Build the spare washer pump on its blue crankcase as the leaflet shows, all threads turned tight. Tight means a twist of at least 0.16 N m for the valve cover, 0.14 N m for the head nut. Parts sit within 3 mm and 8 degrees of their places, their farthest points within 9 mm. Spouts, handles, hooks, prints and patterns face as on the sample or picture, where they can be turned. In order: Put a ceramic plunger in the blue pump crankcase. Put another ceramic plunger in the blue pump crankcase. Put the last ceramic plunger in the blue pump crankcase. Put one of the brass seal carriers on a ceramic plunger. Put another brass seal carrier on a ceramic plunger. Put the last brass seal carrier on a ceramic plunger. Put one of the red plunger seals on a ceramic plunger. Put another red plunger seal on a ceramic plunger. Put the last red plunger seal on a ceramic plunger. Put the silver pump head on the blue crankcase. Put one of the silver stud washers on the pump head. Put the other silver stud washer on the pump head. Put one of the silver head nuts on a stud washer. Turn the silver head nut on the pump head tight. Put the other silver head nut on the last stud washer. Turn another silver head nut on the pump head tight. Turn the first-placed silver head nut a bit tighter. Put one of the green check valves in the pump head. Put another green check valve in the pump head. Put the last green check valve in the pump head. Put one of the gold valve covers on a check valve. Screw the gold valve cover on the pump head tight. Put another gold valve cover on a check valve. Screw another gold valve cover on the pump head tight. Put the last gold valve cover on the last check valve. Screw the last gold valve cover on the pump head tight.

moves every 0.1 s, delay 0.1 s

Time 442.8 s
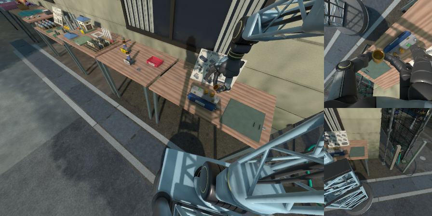C554 R575608368501600500488500599027t500474675i530595676m500524677r470594677e554499262

hold
hold
R505498500 B500500500
R512498499
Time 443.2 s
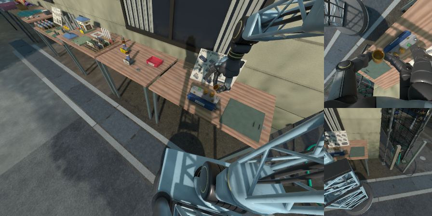C554 R576608368501600500488500599027t500474675i530595676m500524677r470594677e554499262

R525507498500502499500
R535518497501504498500
R542528496502507495500
R545533496502510492500
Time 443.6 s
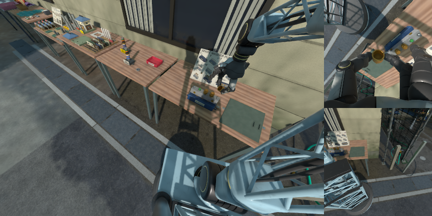C554 R586612367502600500492500600027t500474675i530595676m500524677r470594677e556499265

R545536495502513490500
R545538496502514489500
R544538496502515489500
R544539496502515488500
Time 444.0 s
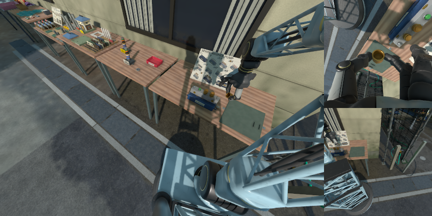C554 R605627366515599501509497600027t500474675i530595676m500524677r470594677e560501273

R543539497501515488500
R542540497500514488500
R542540497500514488500
R542541497499514488500
